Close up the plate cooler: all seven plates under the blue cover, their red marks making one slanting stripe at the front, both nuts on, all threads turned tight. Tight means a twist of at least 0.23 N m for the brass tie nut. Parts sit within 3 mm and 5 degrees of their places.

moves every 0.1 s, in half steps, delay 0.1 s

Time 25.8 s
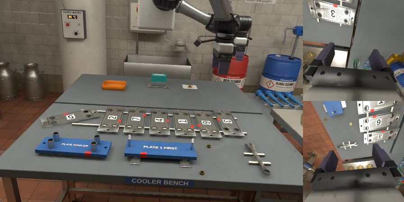C523 R571563485500600500503500600094e525466441 L618569573500600500503500600094e605532653

hold
R500498500 L500498500
Re497496505 Le503504499
Re495496509 Le505510499
Re493496512 Le505518499
Re491494516 Le506518497
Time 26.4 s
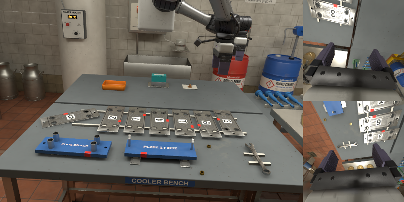C523 R571563485500600500503500600094e524465443 L618569573500600500503500600094e606534653

Re489498515 Le506518497
R500500500e490500513 L500500500e505516499
Re492502509 L500500500e505512499
R500502500 L500502500e503508499
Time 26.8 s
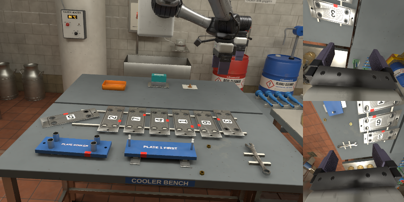C523 R571563485500600500503500600094e522465445 L618568573500600500503500600094e607537653

hold
hold
hold
B499500497
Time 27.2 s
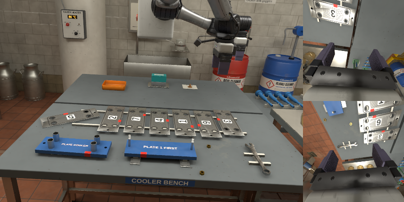C523 R571563485500600500503500600094e522465445 L618569573500600500503500600094e607538653

L500500500 B496500489
B492500478
B488500465
B483500453
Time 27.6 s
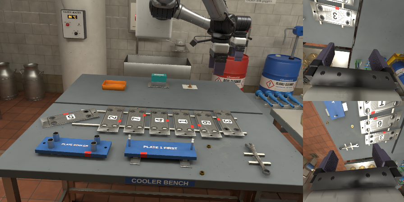C523 R562563482500600500509500600094e511465445 L615568567500600500509500600094e608538647

B479499443
B476497435
B474496428
B472495422
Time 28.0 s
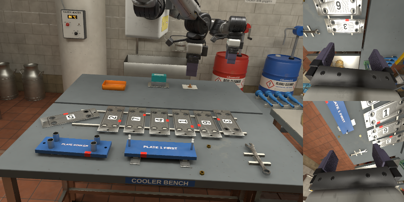C523 R532563473500600500526500596094e475465446 L600568548500600500527500596094e607538628

B471493419
B471491418
B472490419
B474488422
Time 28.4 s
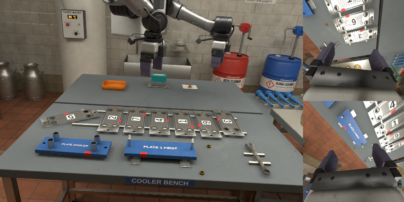C523 R492563468500600500548500588094e430465456 L574569525500600500548500587094e601538601

B476487427
B479488433
B483489441
B487490451
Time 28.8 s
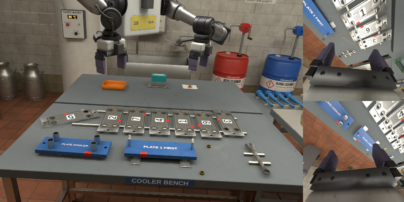C523 R457563469500600500564500577094e395465469 L550569509500600500565500576094e591538578

B490492462
R502500501 B493494474
B496497486
hold
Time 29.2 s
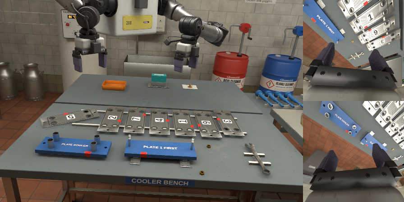C523 R443563471500600500571500571094e381465476 L538569502500600500571500571094e585538568

hold
hold
hold
hold
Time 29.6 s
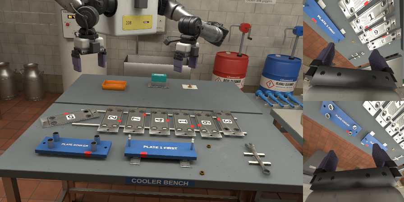C523 R444563471500600500570500571094e381465476 L539569503500600500571500571094e585538568

hold
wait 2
R500502500
R499504497501498498500e490510501
R498508496502496497500e480520502
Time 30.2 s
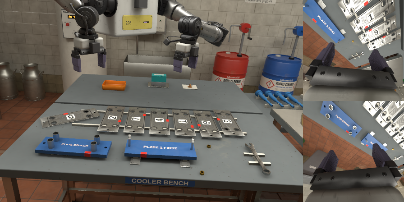C523 R444564471500600500570500571094e380466476 L539569503500600500571500571094e585538568

R498512496503492495500e476528502
R499516497502490492500e473536503
R500520496503488490500e470544503
R504524498503486490500e471552502
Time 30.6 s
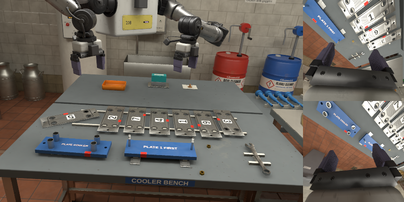C523 R443567470506600502565494576094e375473476 L539569503500600500571500571094e585538568

R507530500506482490500e473562498
R512534503505480487500e476570498
R520538505506476485500e477580496
R530542508506470485500e488582488
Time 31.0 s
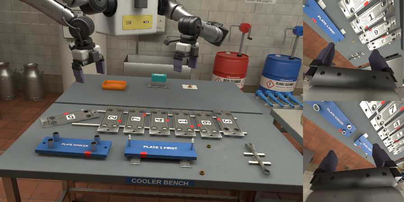C523 R446574470514599508553486584094e369487476 L539568503500600500571500571094e585538568

R538544511505464484500e496590486
R546544516505460484500e507590481
R556544519503456483500e520588474
R566544522503452483500e532590470
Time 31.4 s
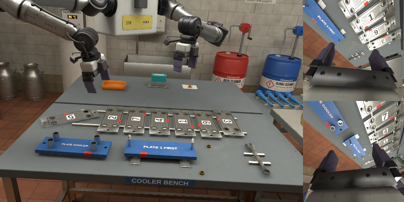C523 R455583473521596516525478594094e371505472 L539568503500600500571500571094e585538568

R572542524500448484500e542584467
R579536528498444483500e559574463
R582530527495440485500e568562459
R582526530492436486500e580554459
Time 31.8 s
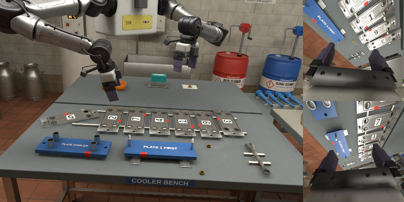C523 R471591479524594525484478596094e382521464 L539569503500600500571500571094e585538568

R582520530489434487500e587542458
R580516526488434488500e596528459
R573512522484434491500e597516462
R566508518483434493500e599502465
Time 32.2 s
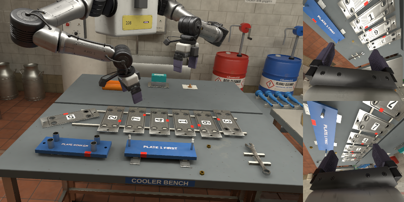C523 R487594484519594527440489579094e402528456 L539569503500600500571500571094e585538568

R561506515482436494500e597490469
R555502509480440498500e595480472
R547500502479444500500e589474478
R541498496478448501500e580468482
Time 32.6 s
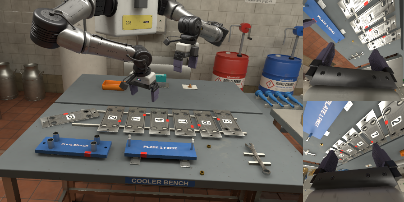C523 R499595486510597521411499546094e421525450 L539569503500600500571500571094e585538568

R536496493478452501500e575462486
R531494490480456502500e568464491
R525494489484462504500e557466494
R520494486484468504500e550466497
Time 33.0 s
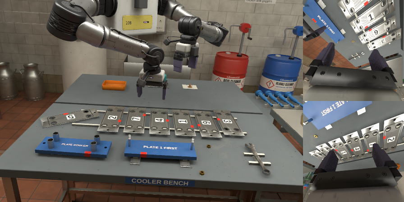C523 R505594484504600509401502516094e435517448 L539569503500600500571500571094e585538568

R515494486486474504500e542468499
R512494488489480503500
R508494493492486502500
R505498496495492501500
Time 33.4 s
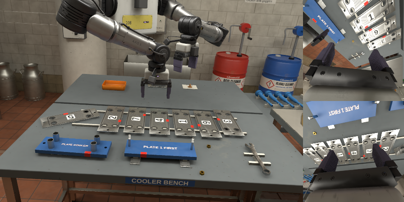C523 R508593482501600501400501500094e442513448 L539569503500600500571500571094e585538568

hold
hold
hold
R514504504500500500497 L504514525500508500497e521488519
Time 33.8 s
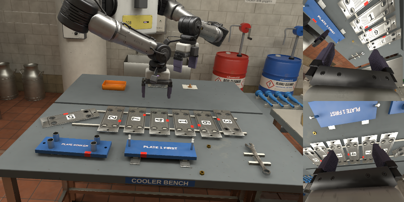C523 R508593482500600500400500499094e442512448 L539569503500600500571500571094e585538568

R531512507502500501493 L508530553500516500493e536490542
R547518511 L515542578500522500500e541506561
R552520510500500500488 L513548589500526500488e538520571
R551520509 L514552591500528500500
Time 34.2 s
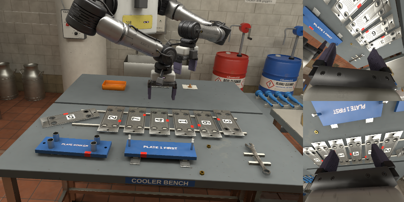C523 R516596483500600500400500499082e451515449 L541576516500600500580500560082e593538579

R552520510500500500496 L514550591502528501496
R554520511e554514515 L514550591502526501500
R554522511500500500496e553514517 L514550591500526500496
R552522510e552514519 L514552591500526500500
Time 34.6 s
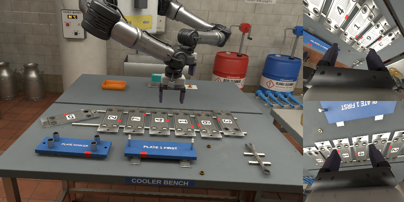C523 R527600485499600500400499499074e462518453 L544587535500600500590500543074e599543596

R552522510500500500495e549516519 L514552591500528500495
R553520508e548518521 L514550591500528500500
R552520510500500500496e547518523 L514550591500526500496
R552522510 L515552590502526501500
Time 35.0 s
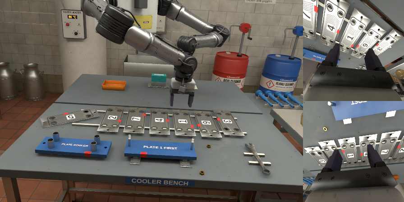C523 R538605487499600501400499499065e472522457 L547597554500600499597500525065e602545615

R551526509498500499497 L514554587503526499497
R547538507 L513562581501524498500
R541550505 L510574571500522500500
R531566507 L507586555500516500500
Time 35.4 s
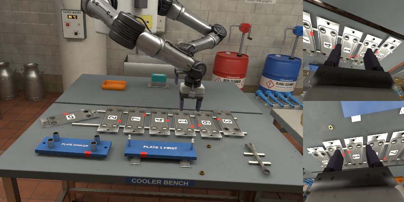C523 R548613489499600500400499499062e481528463 L549610571500600500600500507062e601546631

R523580504501500498500 L506594541500512500500e486522531
R512592503 L502600524e484528512
R506596501 L503600511
R502586501 L501586503500502500500
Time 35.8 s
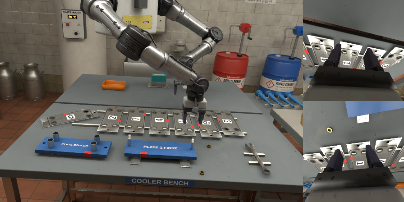C523 R551630489500600501400500499062e485540471 L550631577500600500600500502062e598552635

R498570499e511540529 L500566500
R500542500 L500540500
R501518498 L501520498
hold
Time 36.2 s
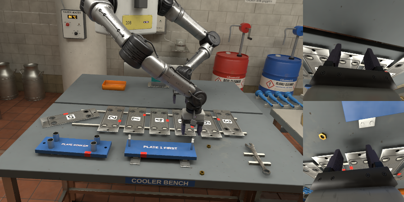C523 R551641489500600501400500499062e487546475 L550641577500600500600500501062e595557634

hold
R500500500
hold
R497502501 L498502499
R486516501500504500500 L499516495500504500500
R474530501500508500500 L499530490500508500500
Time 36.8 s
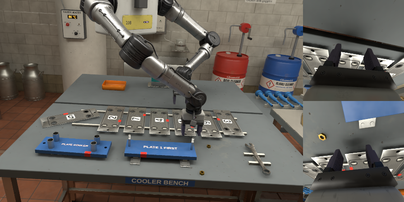C523 R550642489500600500400500500062e486547475 L550642577500600500600500500062e595557633

R476540502500508500500 L498540492
R486538504 L497538494500504500500
R497526510 L502526489
R502510517 L501510482
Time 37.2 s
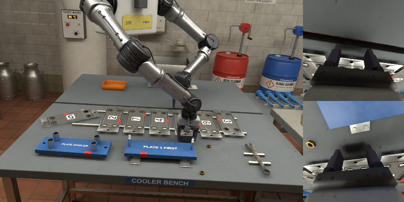C523 R547649490500600501400500503062e485552477 L550649575500600500600500497062e593561630

R502502520 L500500477
R502496520 L499496478
R501480522 L499478478
R501456522502500501500 L500452479e516478493
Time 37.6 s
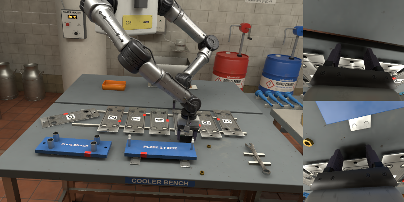C523 R547648491500600499400500503062e485551476 L550648573500600503600500497062e593561628

R504424521 L503418479e525462501
R505404519504504500500 L511398477494502499500e530452504
R500410512507516500500 L536404466493514500500
R494430506507528500500e486456469 L566426455495528501500
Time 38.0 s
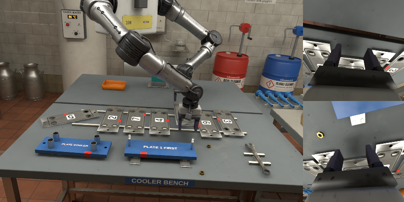C523 R547631490500600497400500507062e483540469 L553632572500600502600500493062e599552629

R495454504507536500497 L585450446495536501500
R498468503505538499500 L592464438495538501497
R496482507505540499500 L589476434493538500500
R499486509505540499500 L590482430493540500500
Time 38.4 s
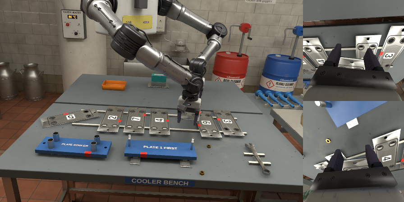C523 R544624487499600497405500533059e479535465 L571625564500600503594501467062e604541628

R504490514506540497500 L586488428493540500500
R506492513506540497500 L584490424493540500500e508474454
R509494517506540497500 L579492421495540501500
R512494519505540499500 L575492419495540501500
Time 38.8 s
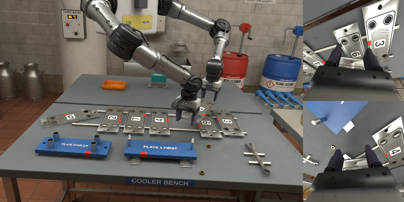C523 R543624485499600498418501558059e477536464 L591624552501600503582501442059e606536620

R516496521505540499500 L572494417495540501500
R517496522505540496500 L566496416495538501500
R519494523505536496500e510502506 L554496423494534503500
R520494521505528496500 L538498434494528503500
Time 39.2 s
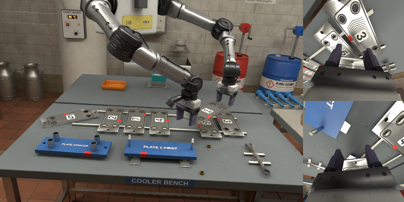C523 R543624487498600498436501577059e477537464 L607623539501600502564501423059e605536609

R519494518505518496500 L516498456495518501500
L495498474
hold
hold
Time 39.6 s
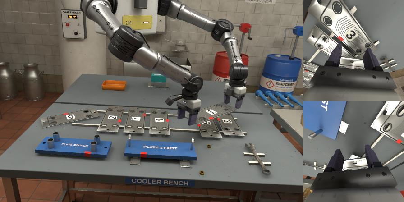C523 R544624488498600498442501582059e478538465 L611623535502600502558501418059e604536605

hold
B501500495
B501501484
B501502470
B502502457
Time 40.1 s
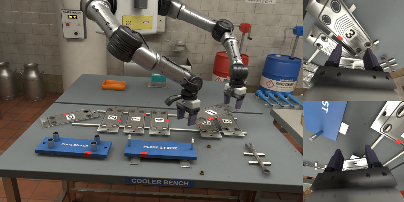C523 R542624486498600498444501583059e473538464 L610623531502600502556501417059e605536599

B503502446
B503503436
L481498489 B503504428
B503504423
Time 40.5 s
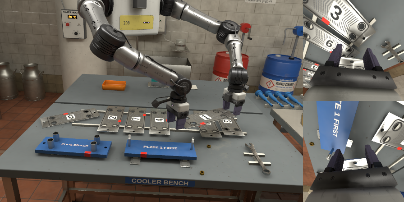C523 R525624475498600498459501591059e453538465 L600623509502600502541501409059e606536575

B503504421
B503505421
B502505423
B502504428
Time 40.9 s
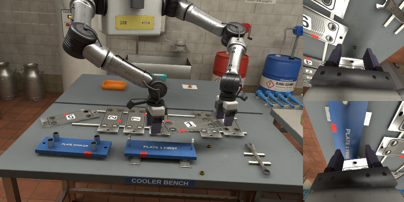C523 R500624465498600499480501598059e427538473 L581623481502600501520501402059e601536545

B502503435
B501503445
B500503457
B500502470
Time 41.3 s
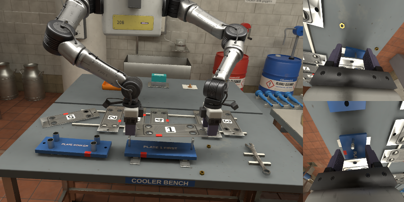C523 R479624462498600499498501600059e410538481 L561623464502600501502501400059e593536524

B501501483
hold
hold
hold
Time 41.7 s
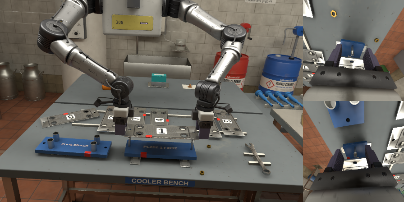C523 R474624462498600499502501600059e407538483 L556623460503600501498501400059e592536521

hold
hold
hold
hold
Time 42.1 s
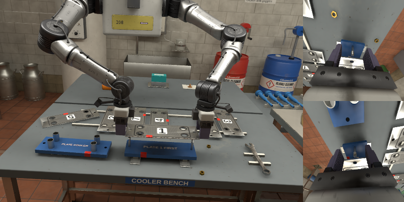C523 R474624462498600499502501600059e407538483 L556623460502600501498501400059e592536521

R518504501502502497500 L478512499499502506500
R517516503 L477526496498502508500
R517520503 L476530498
R519518504 L477524500499502506500
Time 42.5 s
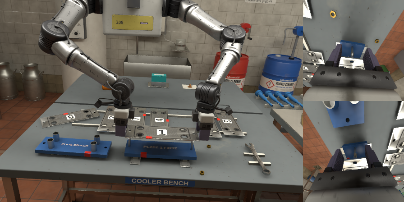C523 R474627462497600500503500600059e409540484 L556627460501600500497500400059e590539521

R520514502500502496500 L478518499
R520512502 L479516500
R520506502 L478510501
L477504500
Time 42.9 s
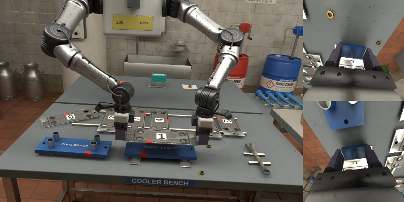C523 R474630463496600500503500600059e410542485 L556631460502600500497500400059e589541521

hold
R519494499 L478498499
R519498499 L478502499
R519520499 L478524499
R518544501 L477546500
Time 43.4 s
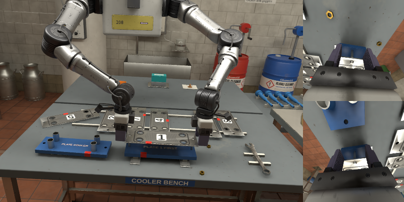C523 R474631462496600500503500600059e410543485 L556632460502600500497500400059e588542520

R517554503 L476556502
R517546503 L478550501
R509526501 L489530498
R499504502 L498508499
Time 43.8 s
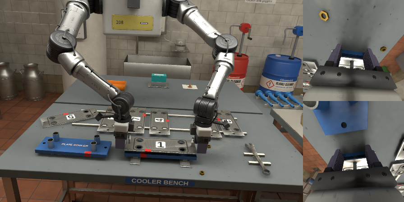C523 R474642463496600500503500600059e413549488 L556642460501600500497500400059e583548520

R493474500e477478491 L505480499
R487448499e467462485 L511454502
R486420496501496498500e458446480 L508422510499496502500e551446509
R486408501501492498500e456442481 L496408527500490500500
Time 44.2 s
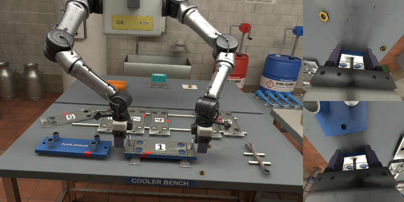C523 R472635463498600500503500600059e407543485 L557636460499600500497500400059e589543522

R476428502500482500500 L476426560500480500500
R465460505500472500500 L460458588502472501500
R458486508502466501500 L451484608502468501500
R461496507502466501500 L448496609502466501500
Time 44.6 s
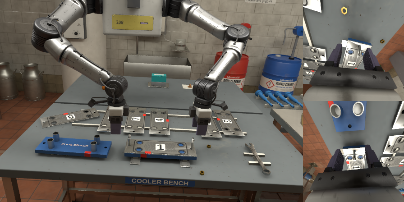C523 R467622463499600500488500599059e399535484 L552623473499600499512499401059e599536528

R467500504500466500500 L446500605500464500500
R471500506500466500500 L444502604501466498500e512516523
R473500507500466500500 L439500604500466500500e506518517
R475500506500468500500 L439500601502466501500
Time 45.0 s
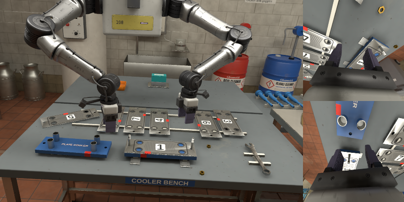C523 R460622465499600500464500593059e393533485 L540623495500600499535499406059e602540534

R479502508500468500500 L437500600502466501500
R482502510500468500500 L434500598502468501500
R484500512500466500500e488488500 L430500596500468500500
R486500513500468500500e491486499 L428500592501466498500
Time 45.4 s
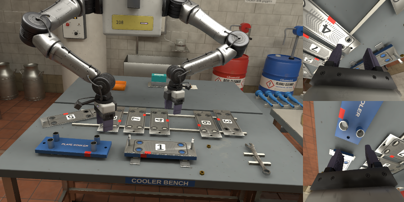C523 R456623467499600499444500583059e390531485 L527623515500600499556499417059e600548537

R489500515500468500500 L426500591501466498500
R490502517500468500500 L422500589500466500500
R493502519501466498500 L422500589500466500500
R497500521501466498500 L419500587502468501500e432574509
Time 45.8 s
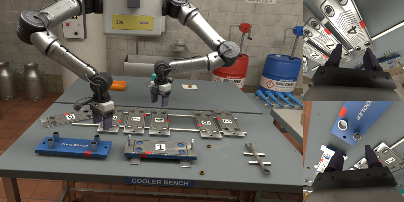C523 R454623470499600499426500567059e388530485 L512622534501600499575499433059e590563538

R498500524500468500500 L417500583502468501500e424574511
R499500525500468500500 L416500581500466500500e414576520
R500500528500468500500 L413500581500466500500e408576530
R502502532500466500500 L412502579500466500500e404574537
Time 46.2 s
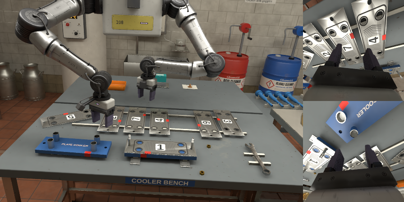C523 R453623475500600499412500548059e388529485 L494622551501600499588499453059e573578542

R505506535500466500500 L410506575500466500500e399568545
R506510538500466500500 L409510572500466500500e400562553
R505516542501466498500 L406514570502466501500e398554559
R507524543501466498500 L406522566502468501500
